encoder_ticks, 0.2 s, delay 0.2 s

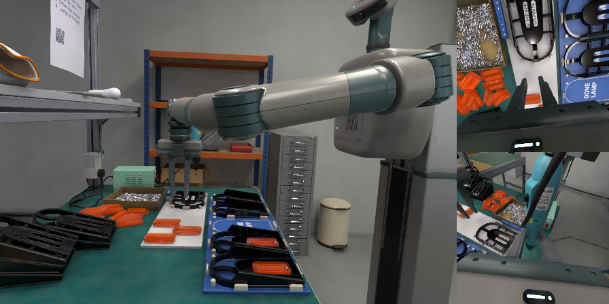R joints 74 74 -88 131 -146 44 -121, 622 -307 179, 76 28 -59, 35 -94 -1, 36. L joints 78 14 -83 82 78 -92 -22, 648 10 78, 0 0 -100, -100 -1 0, 31. Torso joints 657. Base. Camera 531 885 328, -4 -99 -13, -100 3 4
2893,2889,1046,3534,381,2552,673,36,2932,2206,1099,2983,2931,1005,1800,31,657,0,0,2048

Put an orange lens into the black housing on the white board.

2892,2891,1046,3536,377,2549,675,26,2930,2308,1102,2999,2940,1017,1715,31,657,0,0,2048
